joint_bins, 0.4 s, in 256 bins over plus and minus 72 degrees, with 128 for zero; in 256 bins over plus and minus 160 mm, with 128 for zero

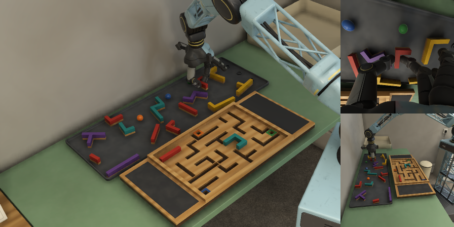R joints 17 61 -23 73 20 49 62, 764 -439 58, -3 -9 -100, -24 -97 9, 9, tips 0 -17 176, 30 109 169, 0 15 178, -30 112 167. Torso joints 547. Base. Camera -21 1083 1231, 42 -67 -61, -88 -48 -7

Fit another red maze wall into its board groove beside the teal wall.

126 108 139 160 112 107 82 0 128 128 128 128 124 131 128 128 128 128 122 131 128 128 128 128
